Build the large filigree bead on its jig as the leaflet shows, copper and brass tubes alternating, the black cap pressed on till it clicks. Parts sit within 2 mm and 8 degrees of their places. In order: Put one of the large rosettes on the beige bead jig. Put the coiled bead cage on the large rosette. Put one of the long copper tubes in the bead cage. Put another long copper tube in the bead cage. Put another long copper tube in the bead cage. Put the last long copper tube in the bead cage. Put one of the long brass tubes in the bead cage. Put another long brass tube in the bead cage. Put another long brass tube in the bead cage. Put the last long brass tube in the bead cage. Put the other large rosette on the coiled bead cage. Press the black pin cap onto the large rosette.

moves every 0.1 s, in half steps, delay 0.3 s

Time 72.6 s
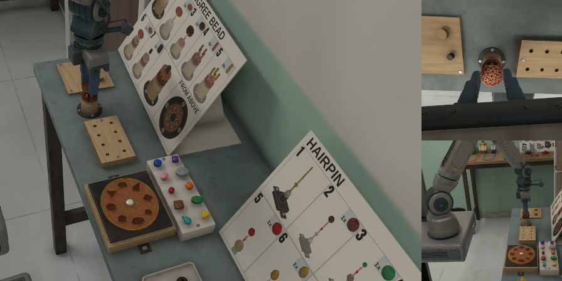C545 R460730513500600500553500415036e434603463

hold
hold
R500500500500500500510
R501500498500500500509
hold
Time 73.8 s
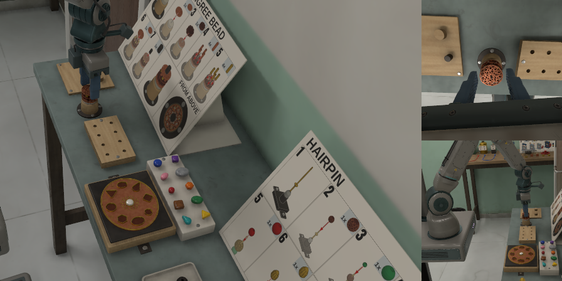C545 R460732513500600500553500415045e435604464

R472520590500514500500
R472540588500516500500
R481548559500512500500
R491548531500508500500
R497530510
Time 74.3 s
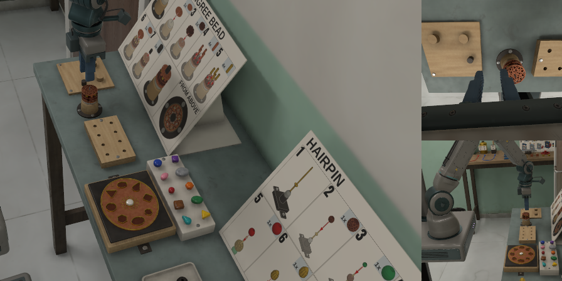C545 R456730525500600500548500412026e432607470

hold
hold
hold
hold
R500514500
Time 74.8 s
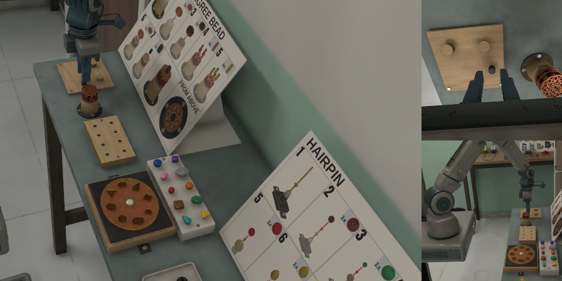C545 R453739534500600499542499409026e433614480

R500528500
R500530500
R500524500
hold
R501504498
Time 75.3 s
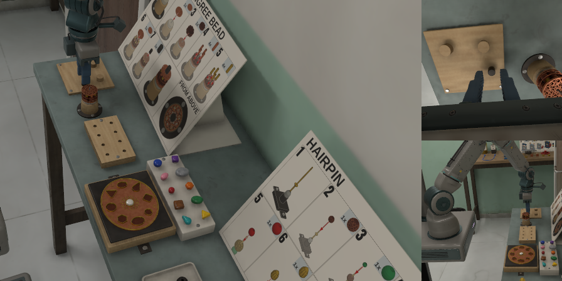C545 R453740534500600499542500409026e433615481

hold
hold
R500500500500500500474
hold
hold
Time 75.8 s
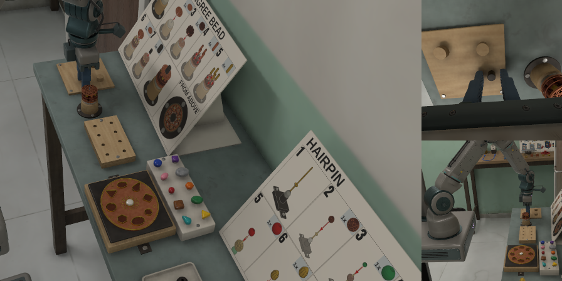C545 R453745533500600499542500409026e434617482

hold
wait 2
R500488500
R500472500
R502452494
R505438483
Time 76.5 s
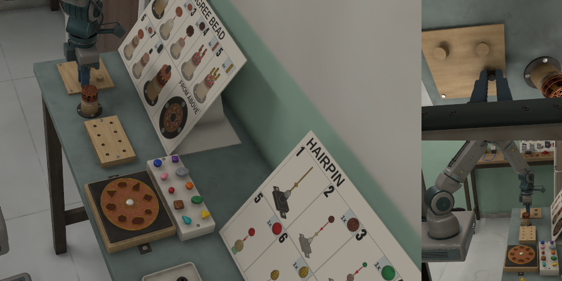C545 R453745534500600499542499409012e434617482

R511434462
R518440439
R524454426
R524470424
R518490439
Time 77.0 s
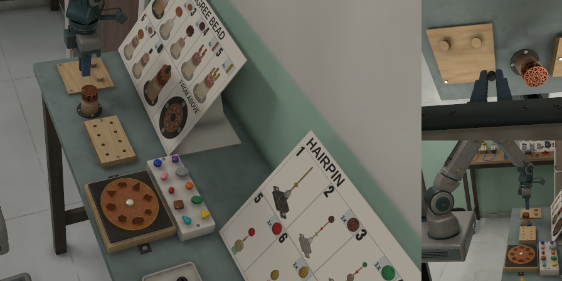C545 R455731528500600500542500409012e432609474

R512506460
R505510483
hold
hold
hold
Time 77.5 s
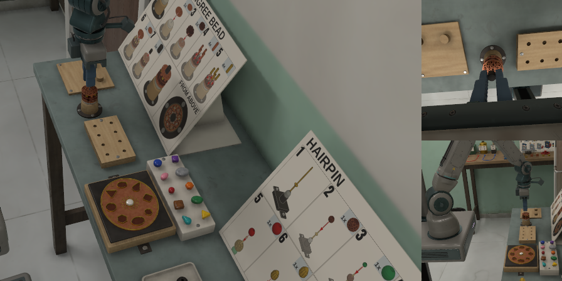C545 R460726513500600500542500409012e432602462

R501506498
R501512498
R500516500
R500514500
R500508500
hold
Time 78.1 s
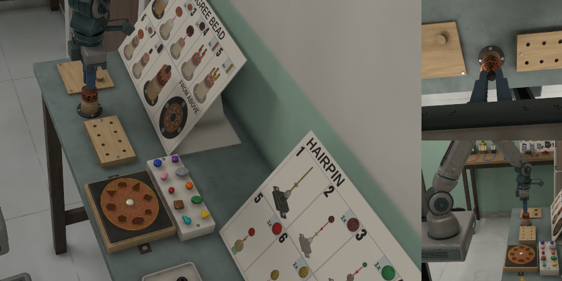C545 R460728513500600499542499409012e432602463

R500500500
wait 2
R500504500
R500510500
R500512500
R500514500
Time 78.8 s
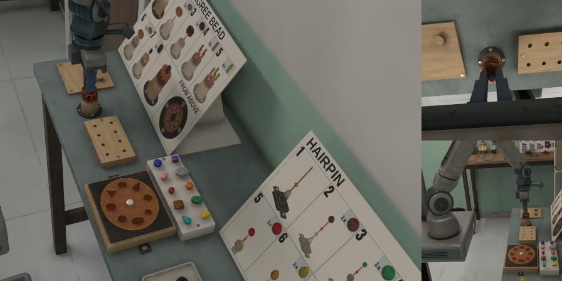C545 R460730513500600499542500409012e433603464

hold
R500510500
R500502500
R500496500
R500494500
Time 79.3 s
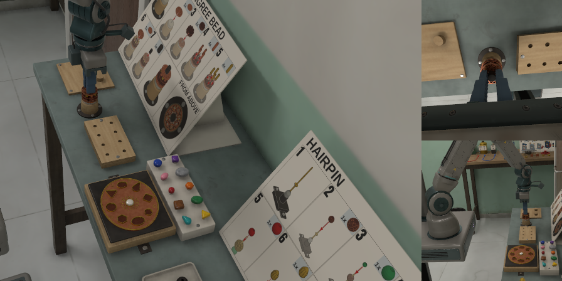C545 R460731513500600500542500409012e433604465

hold
hold
R500494500500500500510
hold
hold
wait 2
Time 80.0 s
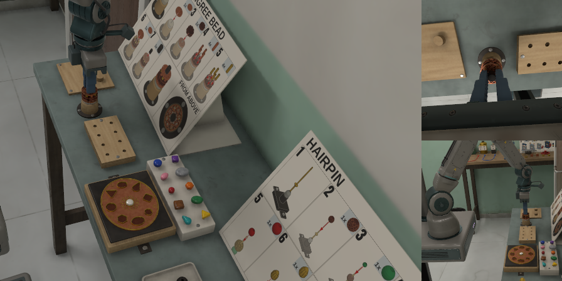C545 R460731513500600499542499409012e433603465

hold
R501482498
R500460500500500500538
R505438504
R511428505
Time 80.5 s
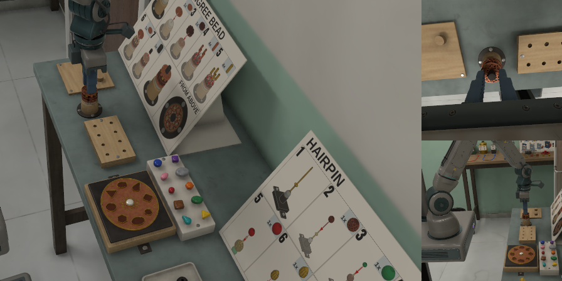C545 R460730513500600499542499409022e433603464

R515436506
R512454503
R506478502
R502494501
hold
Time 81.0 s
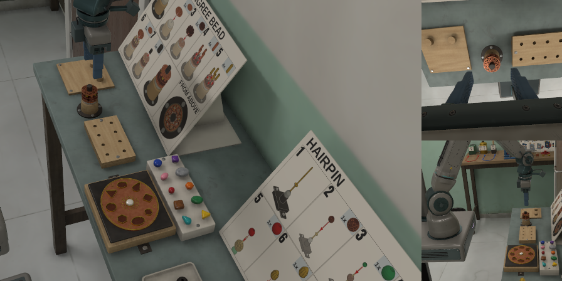C545 R462715514500600499542500409060e429598457

hold
R500500500
hold
hold
hold
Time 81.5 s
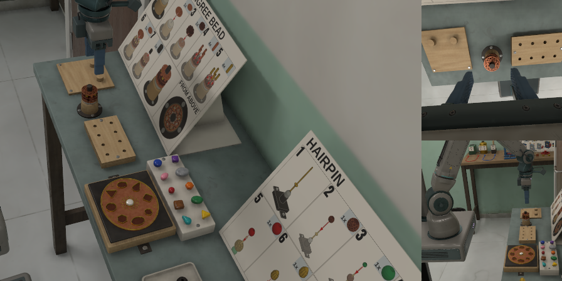C545 R463712514500600499542499409060e428597456

hold
hold
hold
hold
hold
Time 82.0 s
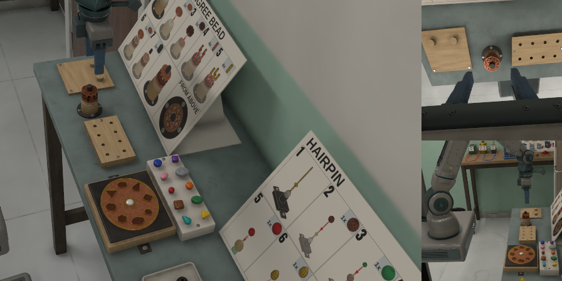C545 R463712514500600499542499409060e428597456

done
